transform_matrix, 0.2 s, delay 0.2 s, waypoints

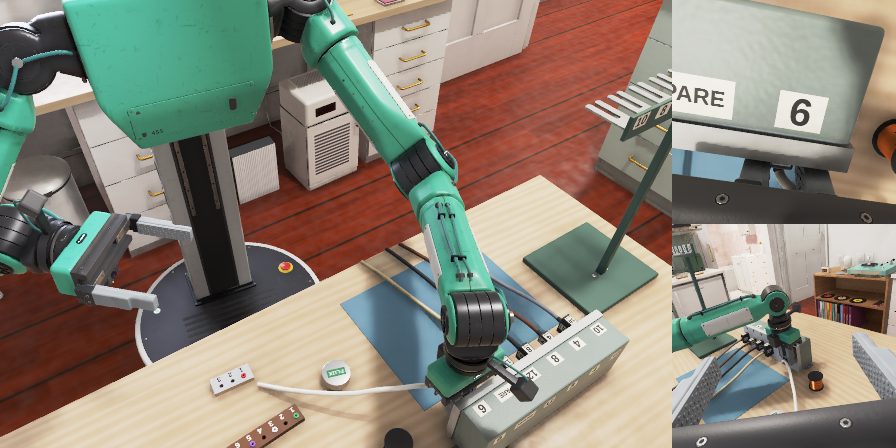R 528 -133 325, 55 83 -7, 83 -55 4, 110. L 740 220 44, 8 1 -100, 13 -99 0, 17. Camera 1031 -126 840, -65 30 -70, 42 91 0
right matrix: 0.003 0.833 0.554 0.528 0.080 -0.552 0.830 -0.133 0.997 0.042 -0.068 0.325; gripper: 0.110
left matrix: 0.989 0.130 0.076 0.740 0.129 -0.992 0.010 0.220 0.076 0.000 -0.997 0.044; gripper: 0.017

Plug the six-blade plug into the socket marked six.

right matrix: 0.003 0.833 0.554 0.526 0.081 -0.552 0.830 -0.133 0.997 0.042 -0.069 0.325
left matrix: 0.987 0.132 0.087 0.737 0.131 -0.991 0.014 0.221 0.088 -0.003 -0.996 0.045; gripper: 0.036
